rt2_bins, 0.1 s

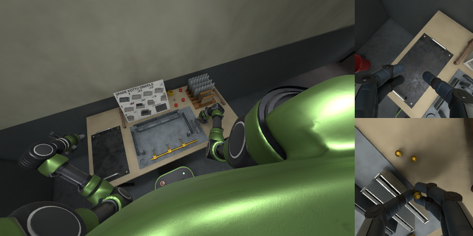R 447 -417 61, 0 0 -100, -59 -81 0, 0, tips 0 -7 144, 12 10 146, -12 7 145. L 481 412 357, 32 30 -90, 57 -82 -7, 30, tips 0 24 146, 12 -23 147, -12 -23 147. Base. Camera 94 -27 1003, 44 -19 -88, -39 -92 0

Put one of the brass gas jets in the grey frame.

0 126 147 137 128 128 150 255 128 128 128 128 129 128 128 128 128 128 128 128 128 128 128 194 128 128 128 128 128 128 128 128 128 128 128 128
